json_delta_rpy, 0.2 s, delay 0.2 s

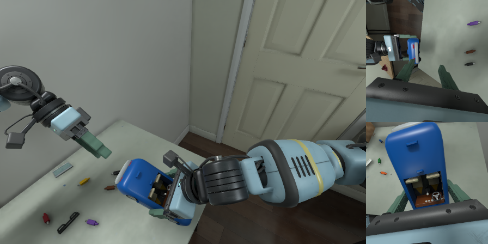R 367 57 140, 23 63 -74, 96 -28 6, 90. L 423 206 241, -21 -60 -77, 46 64 -62, 61. Base. Head 0 42. Camera 170 0 574, 74 0 -67, 0 -100 0

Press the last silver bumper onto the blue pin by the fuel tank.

{"right": {"position": {"x": -11.5, "y": 2.8, "z": -17.8}, "rotation": {"roll": -9.7, "pitch": -3.0, "yaw": 11.6}, "grip": 0.73}, "left": {"position": {"x": 11.8, "y": 35.0, "z": -24.1}, "rotation": {"roll": 5.6, "pitch": -8.1, "yaw": -12.2}, "grip": 0.73}}
